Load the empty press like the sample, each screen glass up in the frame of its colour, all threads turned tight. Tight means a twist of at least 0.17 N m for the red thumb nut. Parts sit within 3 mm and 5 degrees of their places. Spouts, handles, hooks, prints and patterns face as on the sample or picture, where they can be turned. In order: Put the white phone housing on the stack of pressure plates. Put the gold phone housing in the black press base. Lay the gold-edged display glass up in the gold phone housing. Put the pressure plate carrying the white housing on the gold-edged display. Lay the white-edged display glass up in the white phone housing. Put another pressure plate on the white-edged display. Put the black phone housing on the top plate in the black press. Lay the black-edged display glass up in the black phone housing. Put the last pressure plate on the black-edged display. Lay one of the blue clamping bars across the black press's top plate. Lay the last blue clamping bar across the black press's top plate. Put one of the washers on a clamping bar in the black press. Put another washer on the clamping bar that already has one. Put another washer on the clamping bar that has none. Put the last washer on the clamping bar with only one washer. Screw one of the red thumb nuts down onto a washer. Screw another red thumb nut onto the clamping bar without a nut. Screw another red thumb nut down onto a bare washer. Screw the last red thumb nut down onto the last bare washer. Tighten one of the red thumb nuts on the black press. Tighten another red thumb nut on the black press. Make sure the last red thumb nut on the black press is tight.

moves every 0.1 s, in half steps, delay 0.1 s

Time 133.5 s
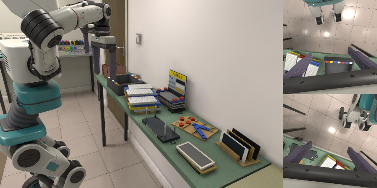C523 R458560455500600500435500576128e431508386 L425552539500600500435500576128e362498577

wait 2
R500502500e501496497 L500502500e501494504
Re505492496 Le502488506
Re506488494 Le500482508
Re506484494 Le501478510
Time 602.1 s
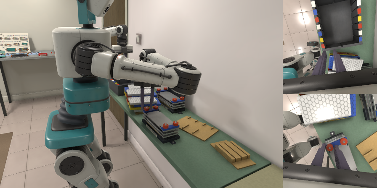C523 R508605463500600500598500479031e535543393 L469583557500600500590500544023e403530590

R500500500500612500500
R500500500500614500500
R500500500500614500500
R500500500500612500500
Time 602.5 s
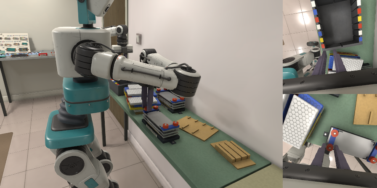C523 R508605463500600500549500413031e534545393 L469583557500600500590500544023e403530590

R500502500500610500500
R500500500500596500500e499502503
R500500500498578501489
R500500500498548501500
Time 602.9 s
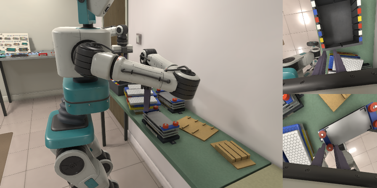C523 R508605463500600500476500403031e534547393 L469583557500600500590500544023e403530590

R500500500500522500500
hold
R500500500500502500500
hold
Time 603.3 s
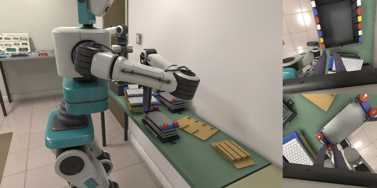C523 R508605463499600500460500408024e534548393 L469583557500600500590500544023e403530590

R500500500500500500494
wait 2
R500500500500468500500
R500500500500434500500
R500500500500408500500
R500500500500394500500
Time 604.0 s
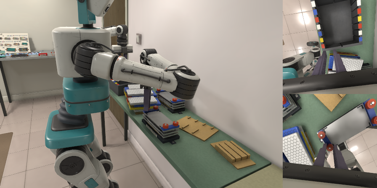C523 R508605463499600500483500401023e534547393 L469583557500600500590500544023e403530590

R500500500500386500500
R500500500500386500500
R500500500500386500500
R500500500500384500500
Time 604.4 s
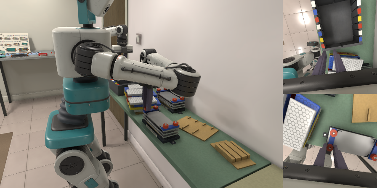C523 R508605463500600499561500421023e535545393 L469583557500600500590500544023e403530590

R500500500500384500500
R500498500500386500500
R500498500500386500500
R500498500500384500500
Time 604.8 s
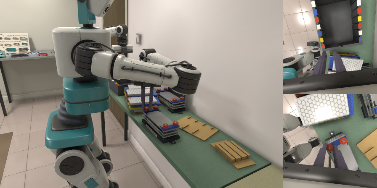C523 R508605463501600500600499494023e535543393 L469583557500600500590500544023e403530590

R500498500500384500500
R500498500500386500500e503484495
R500498500500386500500
R500498500500384500500
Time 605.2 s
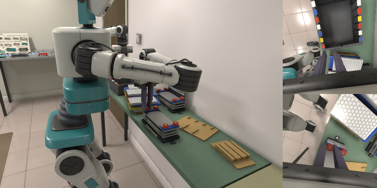C523 R508605463501600500569499572023e535541393 L469583557500600500590500544023e403530590

R500498500500384500500
R500498500500386500500
R500498500500386500500
R500500500500384500500
